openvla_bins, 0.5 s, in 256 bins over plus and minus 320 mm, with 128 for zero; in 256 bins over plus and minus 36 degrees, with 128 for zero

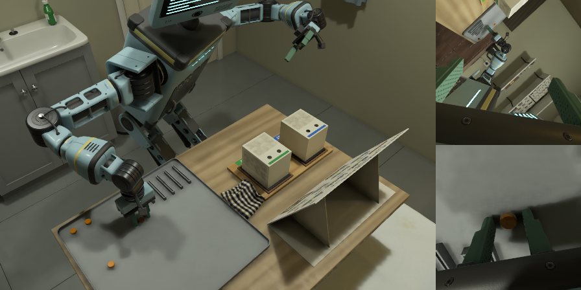R -248 237 1221, 4 72 69, -75 48 -46, 36. L 306 -370 1482, -51 74 -44, 35 -29 -89, 110. Base. Camera 1029, -4 -72 -69

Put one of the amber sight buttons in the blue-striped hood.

128 128 128 128 128 128 23 128 128 128 128 128 128 255 128 128 128
